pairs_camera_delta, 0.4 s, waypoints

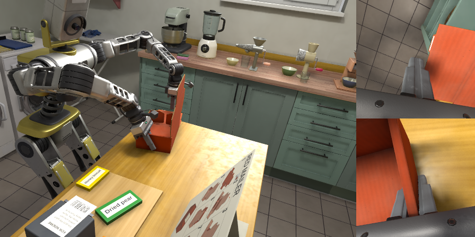R -102 112 1107, 43 84 34, -20 45 -87, 10. L -31 -63 1449, -10 88 46, -16 44 -88, 0. Base. Camera 648, 10 -88 -47

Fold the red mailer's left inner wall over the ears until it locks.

R: position x=-1 y=+14 z=+4 rotation rx=-1.0 ry=+1.3 rz=-1.5 grip=-1 | L: position x=+0 y=+17 z=+1 rotation rx=+0.4 ry=+0.4 rz=+0.4 grip=+1 | base forward=+0 left=+0 turn_left=+0.0
